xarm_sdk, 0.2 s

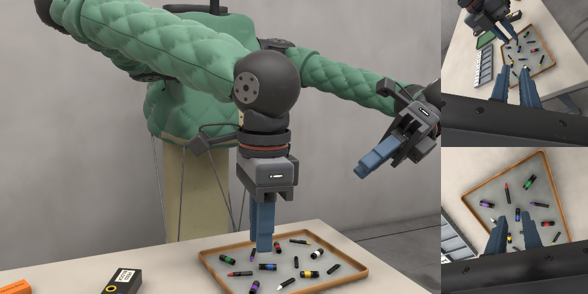R 979 -328 57, 0 0 -100, -97 23 1, 22. L 958 -130 130, 8 -90 -42, -65 27 -71, 16. Camera 1434 -595 311, -89 40 -23, 41 91 0
right.set_servo_cartesian([978.7, -328.2, 56.6, 179.7, 0.0, -103.5])
right.set_gripper_position(173)
left.set_servo_cartesian([957.9, -129.6, 129.9, -120.9, -34.5, -156.1])
left.set_gripper_position(122)

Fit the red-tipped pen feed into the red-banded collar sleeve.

right.set_servo_cartesian([984.3, -326.4, 54.8, 180.1, 0.0, -107.7])
left.set_servo_cartesian([957.7, -129.7, 130.1, -121.0, -34.5, -156.1])
